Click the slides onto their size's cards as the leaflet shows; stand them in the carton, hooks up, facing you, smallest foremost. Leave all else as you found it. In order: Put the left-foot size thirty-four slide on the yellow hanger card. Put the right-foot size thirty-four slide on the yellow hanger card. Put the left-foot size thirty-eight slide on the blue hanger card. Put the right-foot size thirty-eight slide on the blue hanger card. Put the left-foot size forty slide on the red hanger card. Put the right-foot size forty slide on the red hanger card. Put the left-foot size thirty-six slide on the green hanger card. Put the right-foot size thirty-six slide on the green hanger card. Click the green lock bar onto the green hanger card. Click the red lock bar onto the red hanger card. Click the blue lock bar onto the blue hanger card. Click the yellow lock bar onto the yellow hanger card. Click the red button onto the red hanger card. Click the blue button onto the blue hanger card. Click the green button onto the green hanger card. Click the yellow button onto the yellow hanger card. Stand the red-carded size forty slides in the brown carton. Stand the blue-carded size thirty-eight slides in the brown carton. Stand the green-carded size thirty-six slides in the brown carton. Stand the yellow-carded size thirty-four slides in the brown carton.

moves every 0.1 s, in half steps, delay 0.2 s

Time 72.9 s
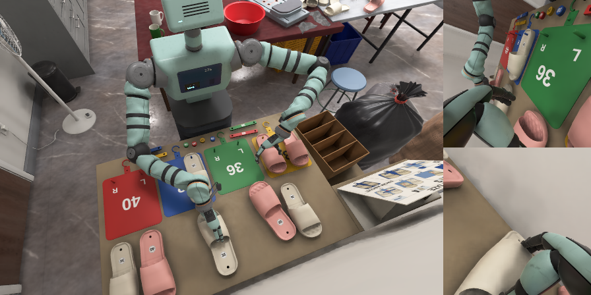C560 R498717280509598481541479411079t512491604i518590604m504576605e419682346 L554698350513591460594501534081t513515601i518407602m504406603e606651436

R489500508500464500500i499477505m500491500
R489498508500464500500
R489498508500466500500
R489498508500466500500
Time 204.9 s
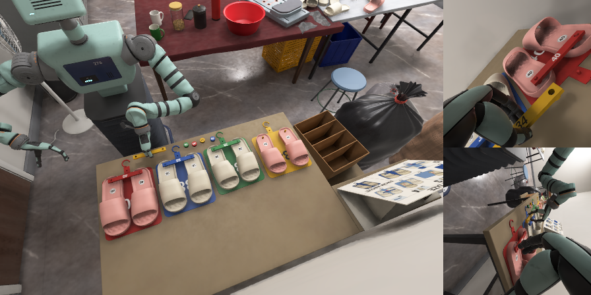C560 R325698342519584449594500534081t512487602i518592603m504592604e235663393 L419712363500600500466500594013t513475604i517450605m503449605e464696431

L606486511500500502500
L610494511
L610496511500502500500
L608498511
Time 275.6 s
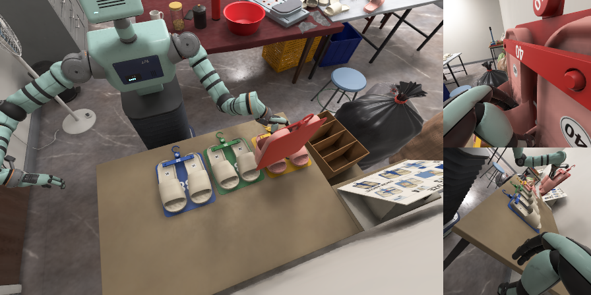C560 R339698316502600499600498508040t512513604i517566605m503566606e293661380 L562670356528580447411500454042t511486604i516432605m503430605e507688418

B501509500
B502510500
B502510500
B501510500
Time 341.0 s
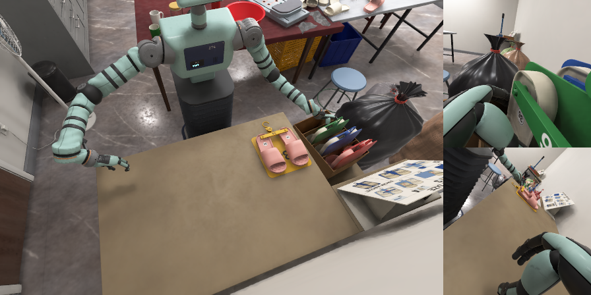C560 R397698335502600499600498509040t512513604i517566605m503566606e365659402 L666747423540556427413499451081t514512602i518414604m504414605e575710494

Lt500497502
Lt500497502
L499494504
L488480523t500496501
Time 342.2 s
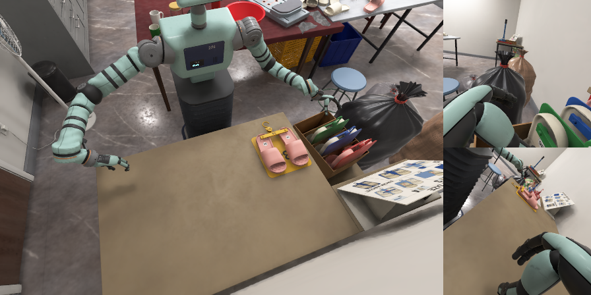C560 R397698335502600499600498509040t512513604i517566605m503566606e365659402 L657721439540556428413499451081t513509603i518411604m504411605e572708515

L480400516506510497500t500501499i500499499m500498499e525470528
L470420501513522492500e528460533
L458444483520536488500
L452466472524544488500i500499500
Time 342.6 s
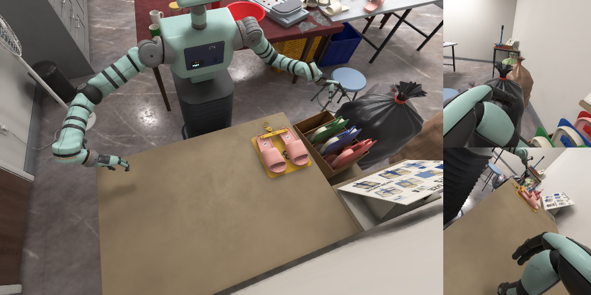C560 R397698335502600499600498509040t512513604i517566605m503566606e365659402 L653700442537558427410503456081t512511603i518410604m504410605e576702521

L450482468526548485500
L449486466526548485500
L449486465526548485500
L449486465526548485500e542428517
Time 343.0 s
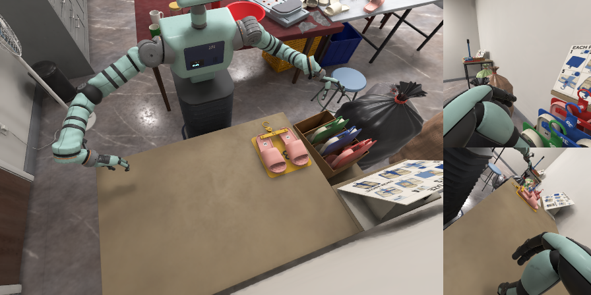C560 R397698335502600499600498509040t512513604i517566605m503566606e365659402 L642695436520569430402518489081t513512602i518409603m504409604e582692529

L449486465528548485500
L449488465528548487500
L449488465526548487500
L449486465526548485500
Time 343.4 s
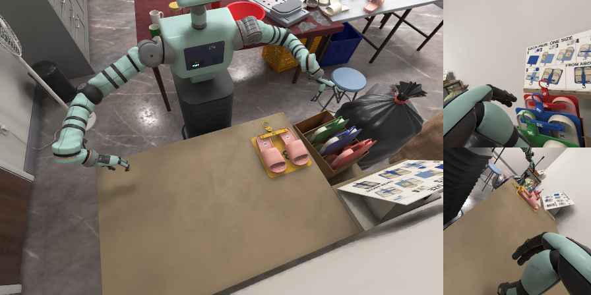C560 R397698335502600499600498509040t512513604i517566605m503566606e365659402 L631693428506581441408527528081t513512602i518409604m504409604e590677533

L447486465526548485500
L447488465525548483500
L447490463523550482500
L444494461519550482500
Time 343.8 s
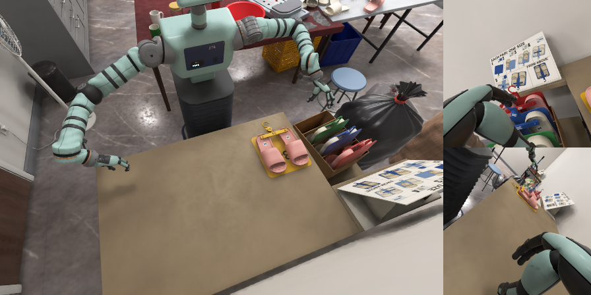C560 R397698335502600499600498509040t512513604i517566605m503566606e365659402 L619691420498591458428527564081t513512602i518409604m504408604e599660529

L443496464515550479500
L441500464510550478500
L441502464508550476500
L443504464503550473500
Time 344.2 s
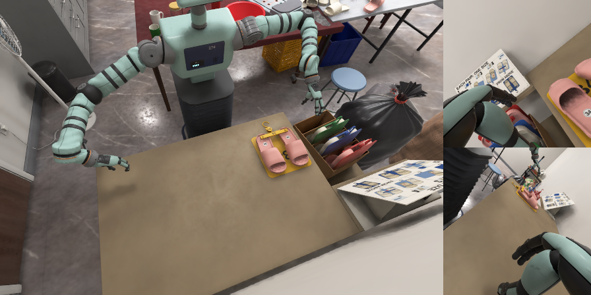C560 R397698335502600499600498509040t512513604i517566605m503566606e365659402 L606691412500596472461525589081t513512602i518409604m504408604e605645519

L443508466501550473500
L443510468497550474500
L443514468493550475500
L443514468491550475500
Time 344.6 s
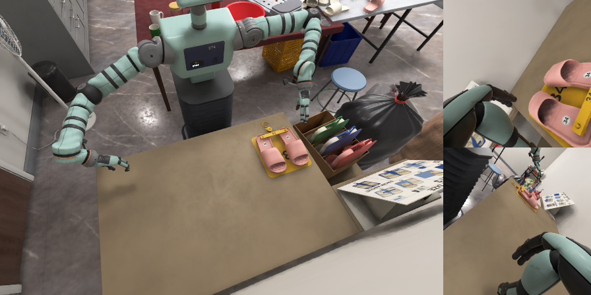C560 R397698335502600499600498509040t512513604i517566605m503566606e365659402 L594693404510596474502526597081t513512602i518409604m504408604e608638508

L443514468491550473500
L443516468493550473500
L443516468493550475500
L445514467493548475500
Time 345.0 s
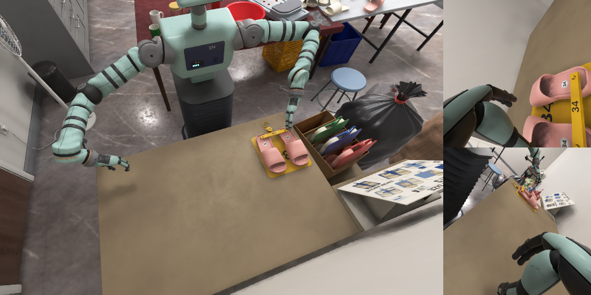C560 R397698335502600499600498509040t512513604i517566605m503566606e365659402 L582697396517592464542526587081t513512602i518409604m504408604e610648500

L444514470493548475500
L444516470491550475500
L446516469491548475500
L450514472493546475500
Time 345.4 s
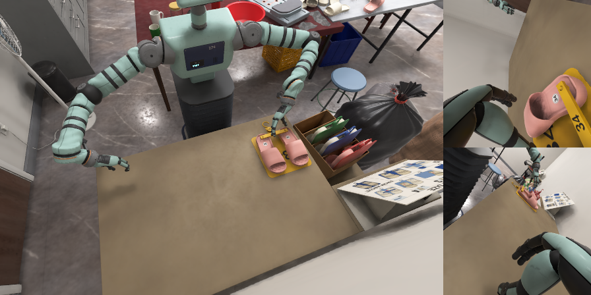C560 R397698335502600499600498509040t512513604i517566605m503566606e365659402 L570701388520586453575517563081t513512602i518409604m504408604e610655489

L455512476494542477500
L471506485496526487500
hold
L498496502500502500500
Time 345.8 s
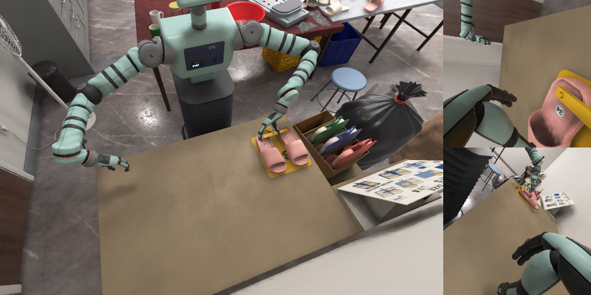C560 R397698335502600499600498509040t512513604i517566605m503566606e365659402 L559705381517580443594505535081t513512602i518409604m504408604e609659477

L501498504
hold
hold
hold
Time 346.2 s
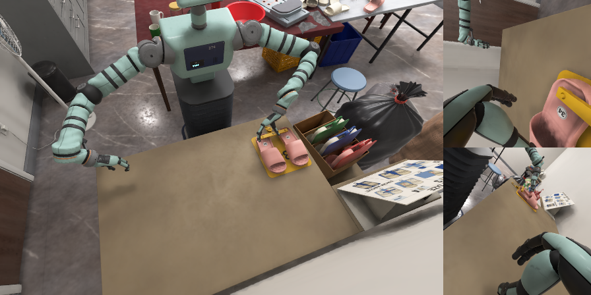C560 R397698335502600499600498509040t512513604i517566605m503566606e365659402 L558705381517580442594504533081t513512602i518409604m504408604e608659475

L502496502
hold
L503498504
hold
L500498502
hold
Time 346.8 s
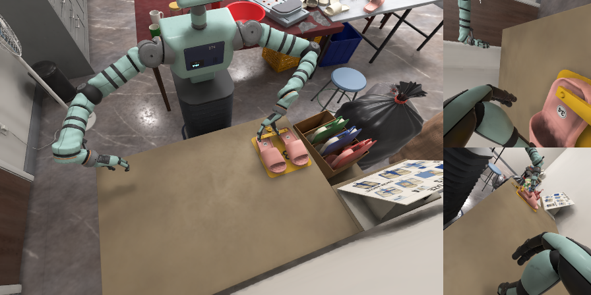C560 R397698335502600499600498509040t512513604i517566605m503566606e365659402 L559705381517580442594504533081t513512602i518409604m504409604e609659475

Le496520501
Le489546506
Le483564509
Le477572508
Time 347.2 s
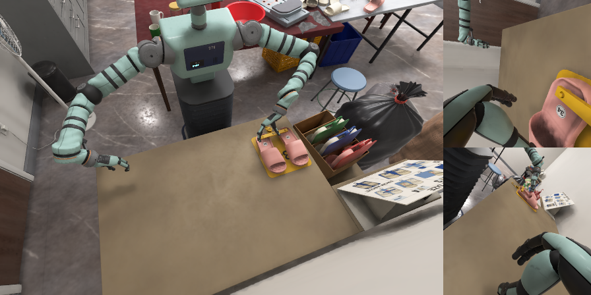C560 R397698335502600499600498509040t512513604i517566605m503566606e365659402 L559705381517580442594504533081t513512602i518409604m504409604e608661476

L500498502e470578505
Le466576502
Le474552501
hold
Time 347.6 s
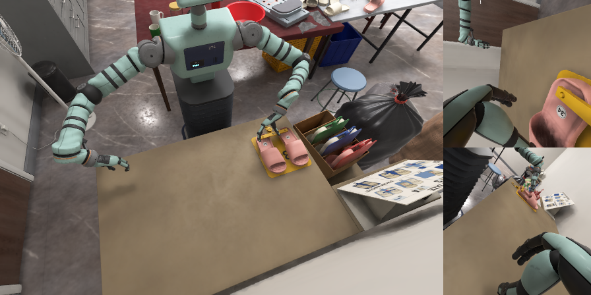C560 R397698335502600499600498509040t512513604i517566605m503566606e365659402 L559705381516580443594504533081t513512602i518409604m504409604e604676478

hold
L500502502
L500524502500498498500
L498548500
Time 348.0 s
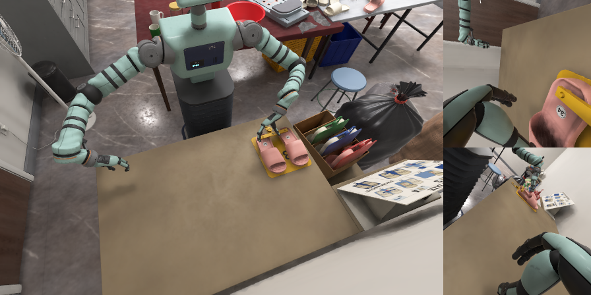C560 R397698335502600499600498509040t512513604i517566605m503566606e365659402 L559705381517580442594504533081t513512602i518409604m504409604e600682478

L498564500
L500572500500498500500
L500560502
L498542502
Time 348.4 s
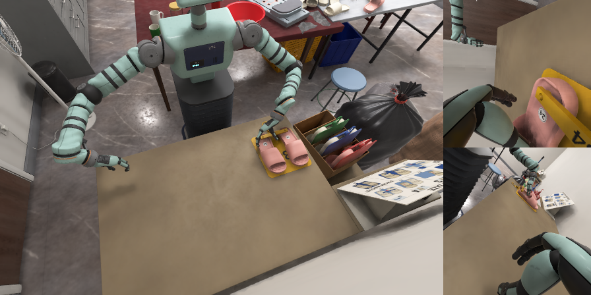C560 R397698335502600499600498509040t512513604i517566605m503566606e365659402 L559717380518580443594504534081t513512602i518409604m504409604e598687480

L500520502500500498500
L501504504
hold
Lt501497501i500504501m500502501
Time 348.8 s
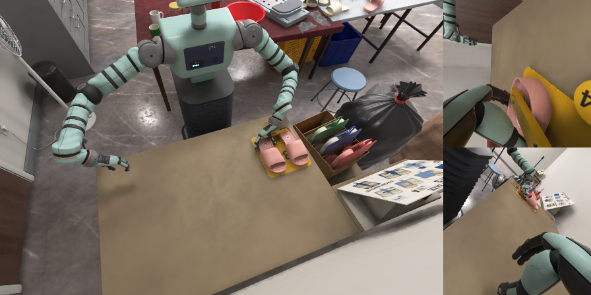C560 R397698335502600499600498509040t512513604i517566605m503566606e365659402 L559725380518580443594503534081t512512602i518409604m504408604e594692481

Lt501497502i500509502m500508501
Li500510502m500511501
Li500497499m500511500
hold
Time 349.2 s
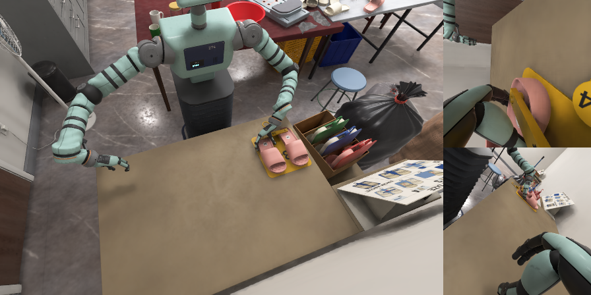C560 R397698335502600499600498509040t512513604i517566605m503566606e365659402 L559725380519580443594503534081t512511603i518414605m504413605e594692481

Lt500487503i499508501m500502500
Lt500474504i499520503m500505501
Lt501465503i499526503m500509501
Li500520501m500512500
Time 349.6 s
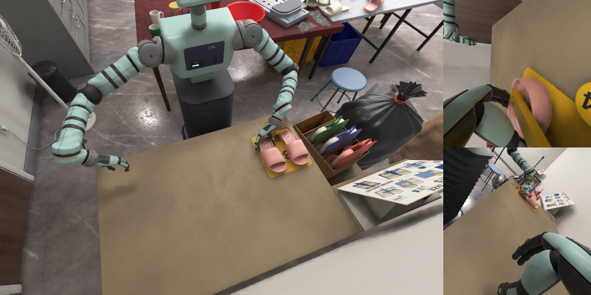C560 R397698335502600499600498509040t512513604i517566605m503566606e365659402 L558725380519580443594503534079t513508604i518416605m504417605e594692481

Lt501469501i500522500m500514499
Lt502470501m500514499
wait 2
L500494500
L500488500e497504496
L500478502
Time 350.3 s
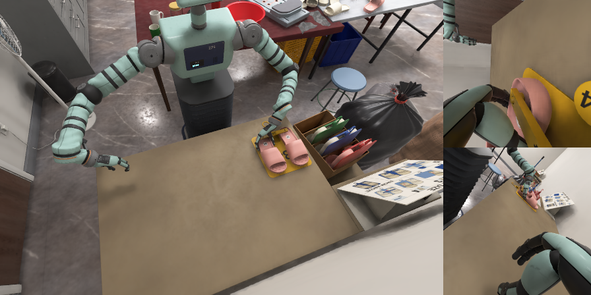C560 R397698335502600499600498509040t512513604i517566605m503566606e365659402 L559725380519580443594503534073t512503605i518419605m504417605e595692481

L501470504
L501466504
L500466502t498470501
L500476502
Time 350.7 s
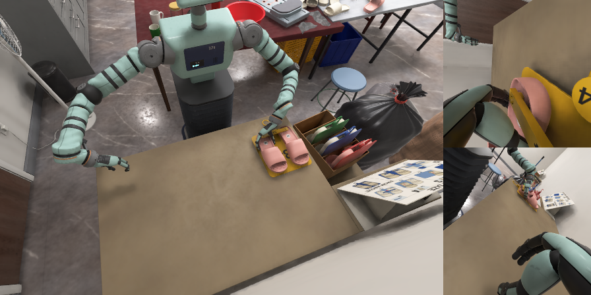C560 R397698335502600499600498509040t512513604i517566605m503566606e365659402 L559721380519580443594503534073t514503605i518419605m504418605e595691480

hold
hold
Lt496471501
L500490502
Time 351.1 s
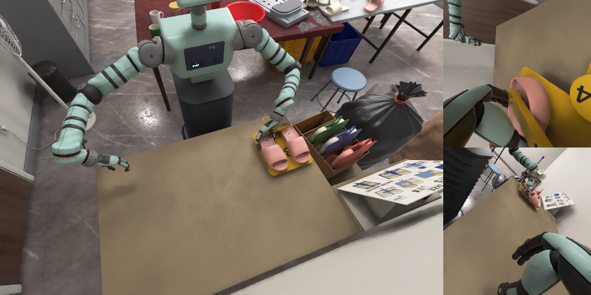C560 R397698335502600499600498509040t512513604i517566605m503566606e365659402 L558717380518580443594503535073t515504605i518419605m504418605e597689480

L500462502
L500432502
L503408504
L505396505500498500500
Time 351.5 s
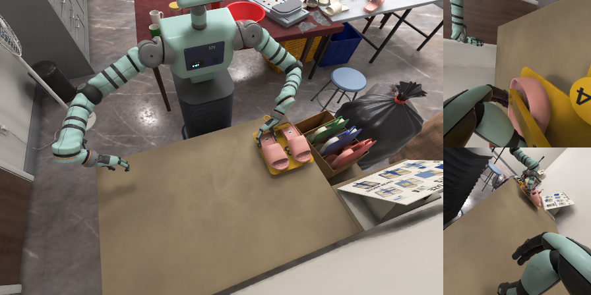C560 R397698335502600499600498509040t512513604i517566605m503566606e365659402 L558712380518580443594503534073t514504605i518419605m504418605e598687479

L514394510497492507500e524452496
L525398516494484513500
L533414523491478520500
L537432526490474522500
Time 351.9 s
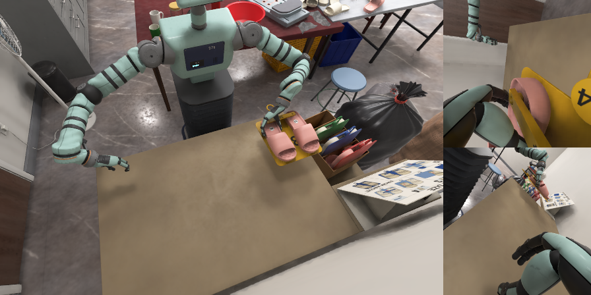C560 R397698335502600499600498509040t512513604i517566605m503566606e365659402 L561690382518580443592507539073t513504605i518419605m504418605e603676477

L541446527490474522500
L541452525490474522500t496471501m500514500
L541454525492472524500
L541454525492472524500e498500543
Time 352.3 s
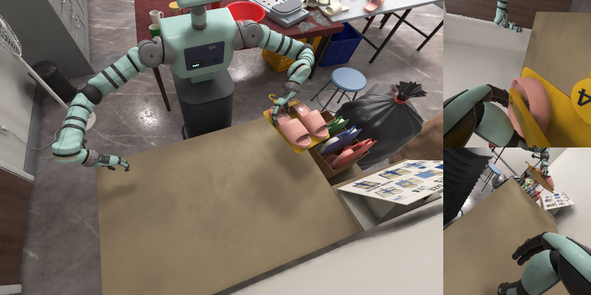C560 R397698335502600499600498509040t512513604i517566605m503566606e365659402 L569676387516579440580526554073t513504605i518419605m504418605e607670487

L539454525490474522500
L539454525489474520500
L541454525490472522500
L541454525490472522500
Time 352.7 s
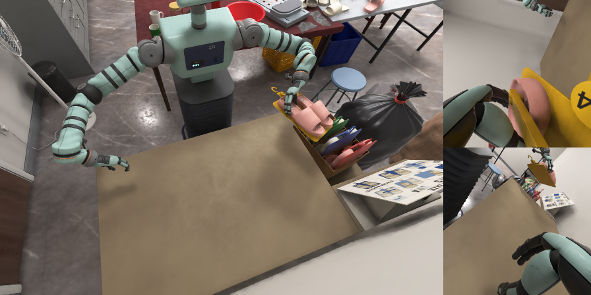C560 R397698335502600499600498509040t512513604i517566605m503566606e365659402 L577667392514577438561543567073t512504605i518419605m504418605e607669497

L539456523490472522500
L539456523490472522500
L541456523492472522500t499471502
L541458523492474522500e494516509
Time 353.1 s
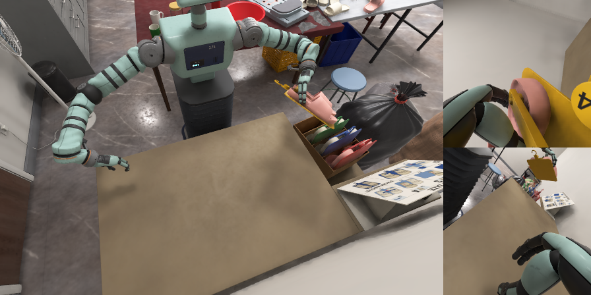C560 R397698335502600499600498509040t512513604i517566605m503566606e365659402 L586657397513575435537557573073t511504605i518419605m504418605e605669505

L541460523490474522500e493520505
L540462521490472522500
L540464521490472522500
L540466521490472522500t500471502
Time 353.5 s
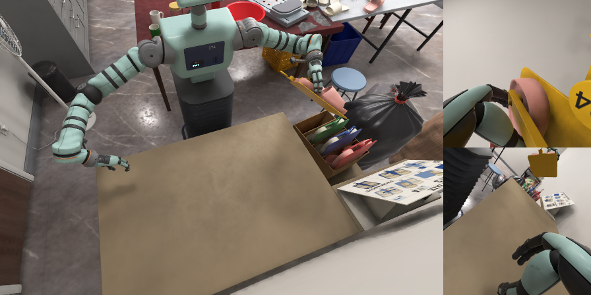C560 R397698335502600499600498509040t512513604i517566605m503566606e365659402 L596648401513572432511567574074t511505605i518419605m504418606e604672508

L538466522490472522500
L538468522490472522500
L539472523490472522500
L539476525490472522500
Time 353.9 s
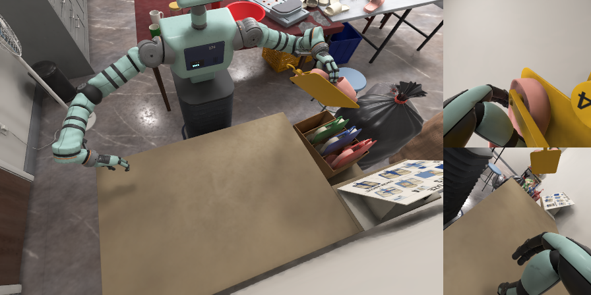C560 R397698335502600499600498509040t512513604i517566605m503566606e365659402 L604641406515569429483572567073t511505605i518419605m504418606e603674509

L539478525490472522500
L538480528490474522500
L538484530490474522500t501472502
L538486530490472522500
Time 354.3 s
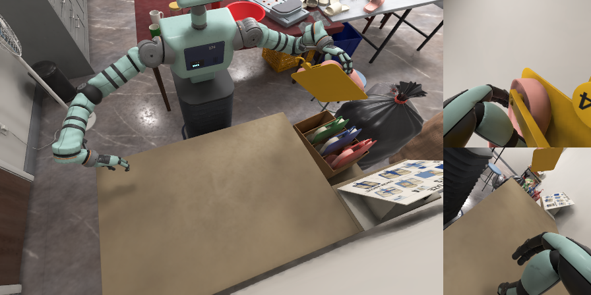C560 R397698335502600499600498509040t512513604i517566605m503566606e365659402 L613636411518566427457572555073t511505605i518419605m504418606e602675509

L536488530490472522500
L536492528490472522500
L536496528490472522500t502472502
L536498530490472522500
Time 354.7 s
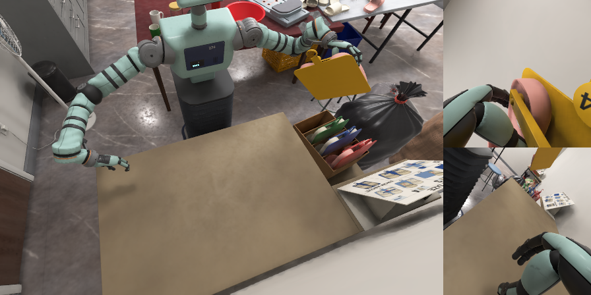C560 R397698335502600499600498509040t512513604i517566605m503566606e365659402 L622634417521564426435566538073t511504605i518419605m504418606e602676509

L536502530490474524500
L536504530490474524500
L536506530490472522500
L538510530490472522500
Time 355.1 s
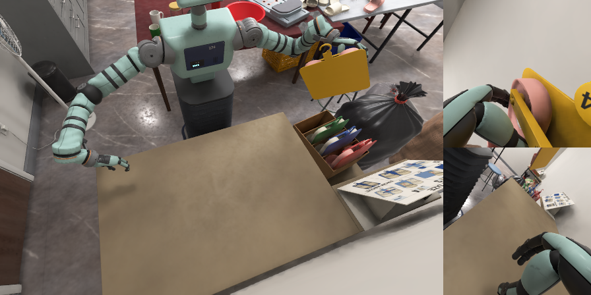C560 R397698335502600499600498509040t512513604i517566605m503566606e365659402 L630635423525561425418555518073t512504605i518419605m504418606e601677509

L538514528490472522500
L536518528490472522500
L536522528490474524500t503472502i499521501
L537526526490474524500
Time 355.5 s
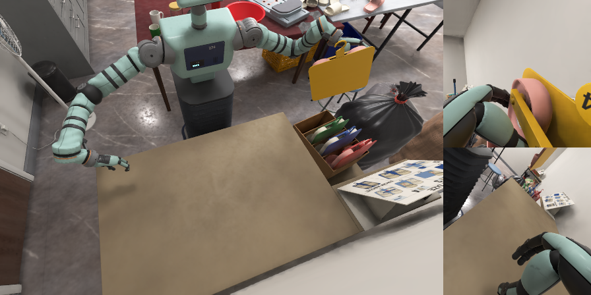C560 R397698335502600499600498509040t512513604i517566605m503566606e365659402 L639638429531560426409541495073t511504605i518419605m504418606e601679509

L537532526488472523500
L537536526488472523500
L537538526490474522500
L535538526490474522500
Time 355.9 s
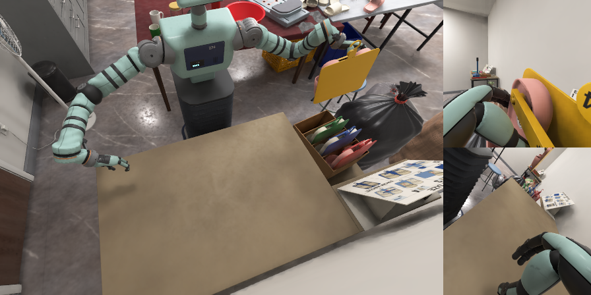C560 R397698335502600499600498509040t512513604i517566605m503566606e365659402 L647645435535559427406523473073t512504605i518419606m504418606e600682507

L535538526488474523500
L533534523489476520500
L519518513494486513500
L505502505499494504500
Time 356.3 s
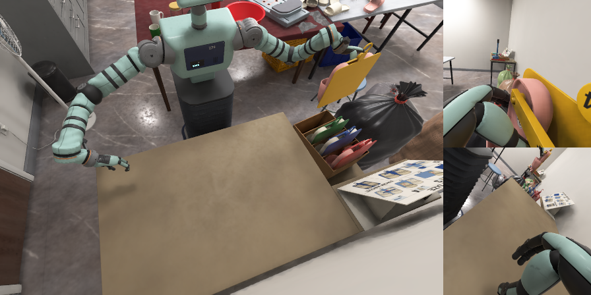C560 R397698335502600499600498509040t512513604i517566605m503566606e365659402 L656654440539559429411504455073t512504605i518419606m504418606e598686505

hold
L496496503
Lt503473502i499522500
hold
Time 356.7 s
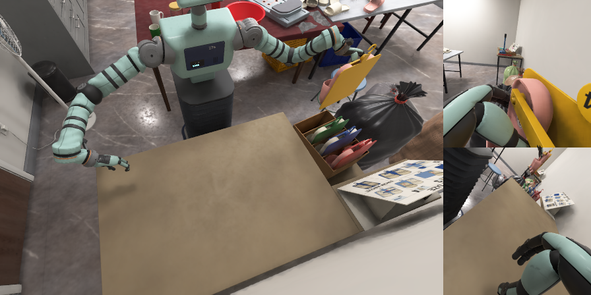C560 R397698335502600499600498509040t512513604i517566605m503566606e365659402 L658656441540560430413500450073t512504605i518419606m504418606e597687503

L500496502498500502500
L499512504
L495542507
L496570509498502500500
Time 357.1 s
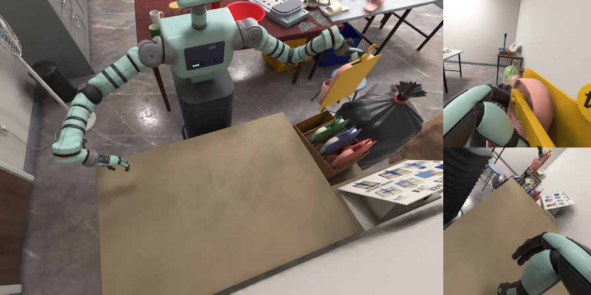C560 R397698335502600499600498509040t512513604i517566605m503566606e365659402 L658657441540560430413500450073t512505605i518420605m504418606e597687503

L494586509e454544539
L494596509498502500500e449542542
L494598511e448538538
L494596509498502500500e449534532
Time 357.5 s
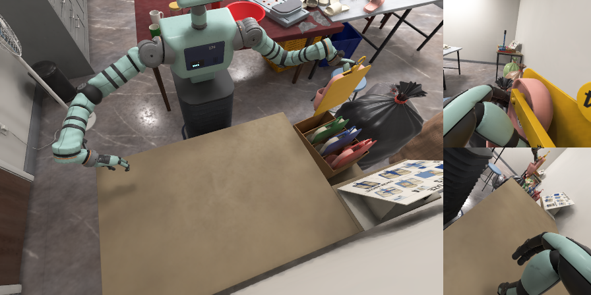C560 R397698335502600499600498509040t512513604i517566605m503566606e365659402 L656673442539559429413500451073t513505605i517420605m504418606e590695509

L493594507e452530527
L495590505498500500500e459524520
L498586502e465522510
L500580500e470518503
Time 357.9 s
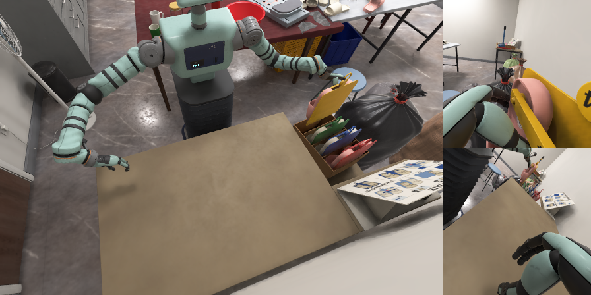C560 R397698335502600499600498509040t512513604i517566605m503566606e365659402 L655695443539558429412500452073t512505605i517420605m504418606e579702517

L502576498e475516498
L503570495e481514493
L503568495e484514491
L503564495e486514488
